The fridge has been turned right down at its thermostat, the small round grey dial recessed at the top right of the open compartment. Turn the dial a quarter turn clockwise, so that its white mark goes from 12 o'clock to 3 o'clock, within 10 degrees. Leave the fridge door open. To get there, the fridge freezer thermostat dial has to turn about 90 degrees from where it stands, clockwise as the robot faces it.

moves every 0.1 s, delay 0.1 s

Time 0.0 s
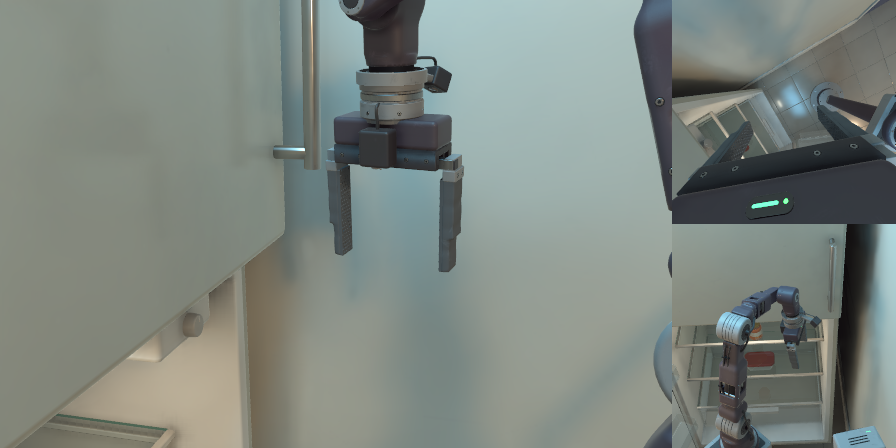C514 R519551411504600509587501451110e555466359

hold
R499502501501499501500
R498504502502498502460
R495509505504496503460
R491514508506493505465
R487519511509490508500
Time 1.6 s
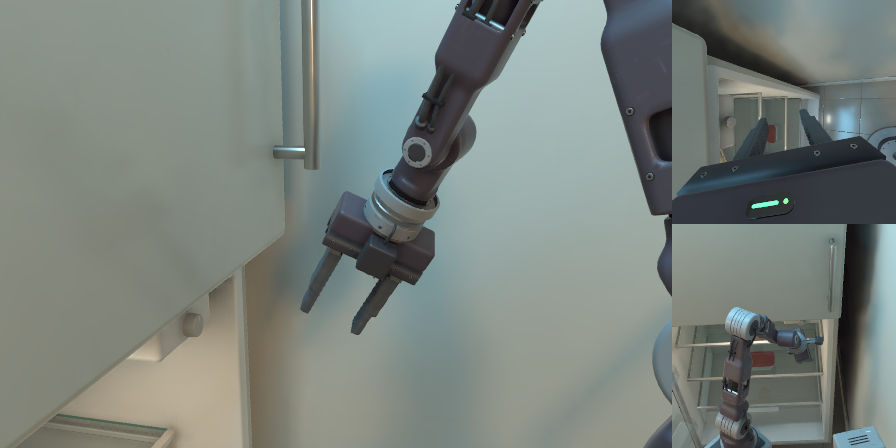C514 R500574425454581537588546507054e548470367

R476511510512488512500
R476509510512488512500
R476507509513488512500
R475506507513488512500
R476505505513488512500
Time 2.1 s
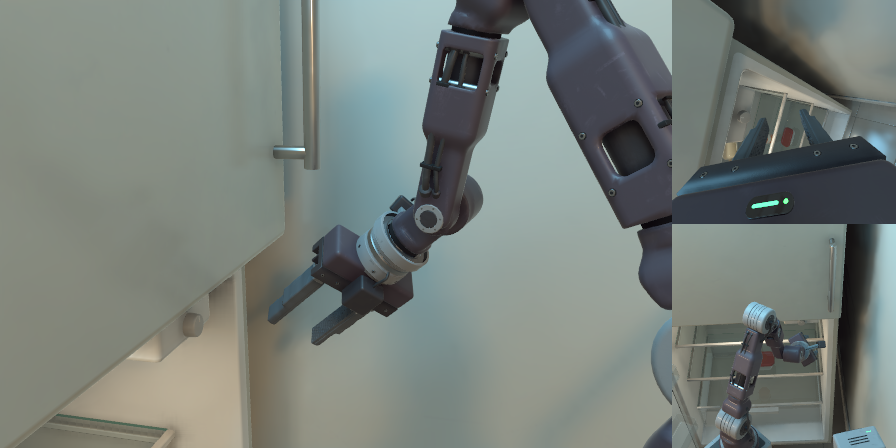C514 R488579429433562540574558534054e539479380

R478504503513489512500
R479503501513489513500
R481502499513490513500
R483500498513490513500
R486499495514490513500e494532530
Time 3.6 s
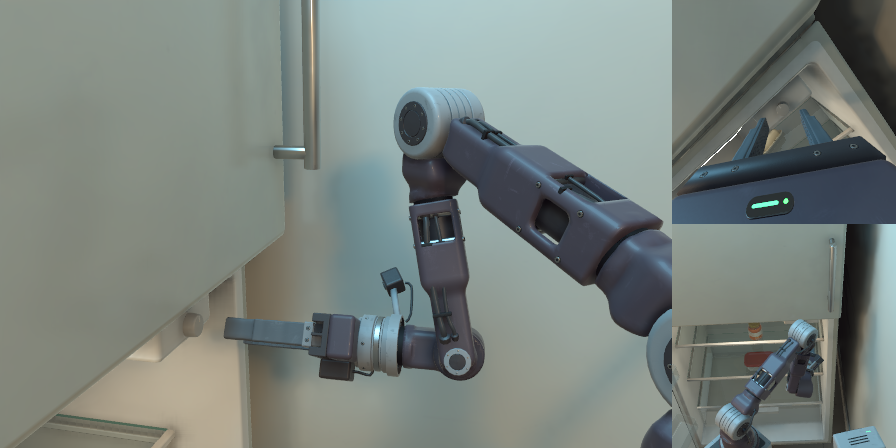C514 R473578425403501524521549585054e530515411

hold
R499500500
R495500501
R489499502
R482498504499500501500
R478498505
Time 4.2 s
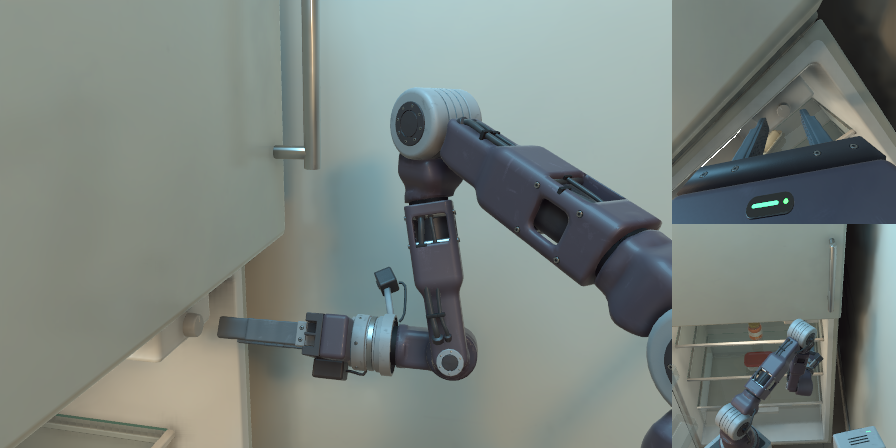C514 R471578426403500524521548585054e529515410

R477499506
R478500505
R483500504
R488500503
R492500502
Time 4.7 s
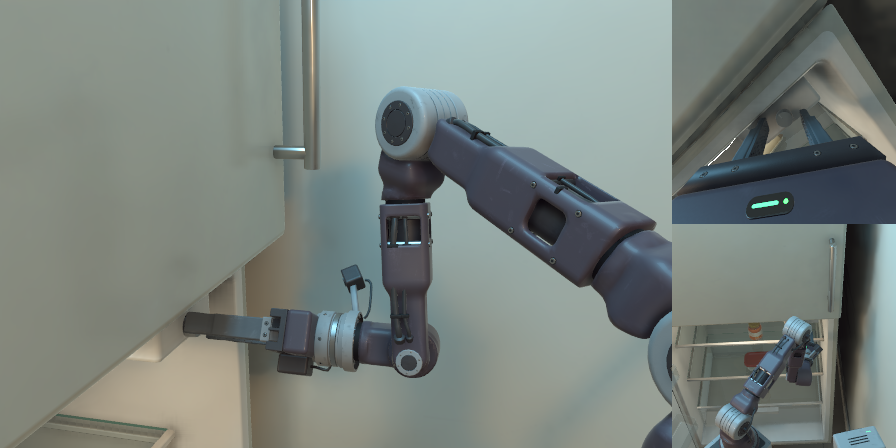C514 R461577428403500524520549585054e525515408

R494500502
hold
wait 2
R500500500500500500460
R500500500500500500460
R500500500500500500460
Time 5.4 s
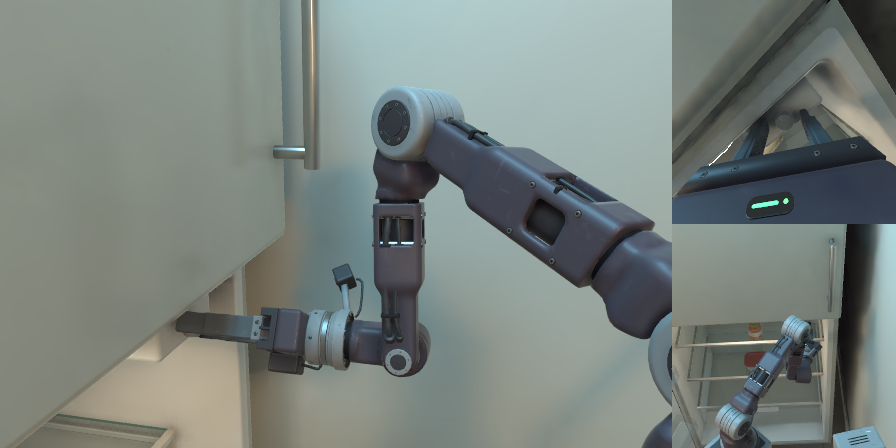C514 R459577429403500524521549584054e524515407

hold
R500500500500500500462
hold
R500499499498500500500
R500499499494500501500
R500499499486500504500
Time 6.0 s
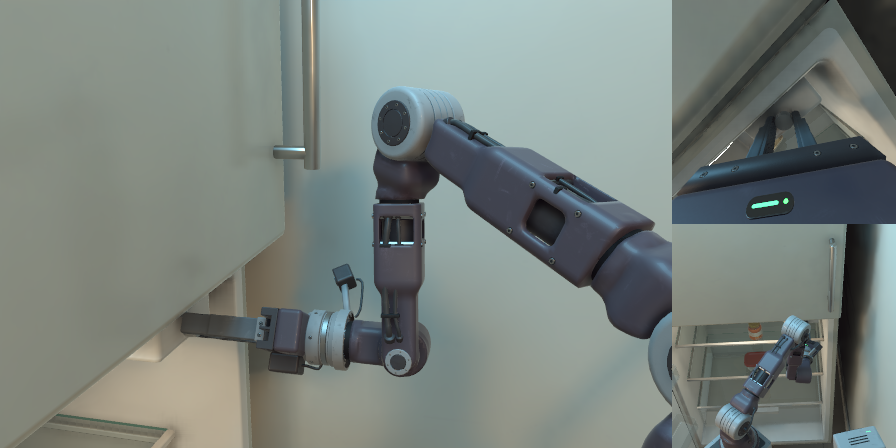C514 R459577429403500524521551584029e525514407

R500500499476500506500
R500500499466500508500
R500500499459499510500
R500500499456499511500
R500500499454499511500
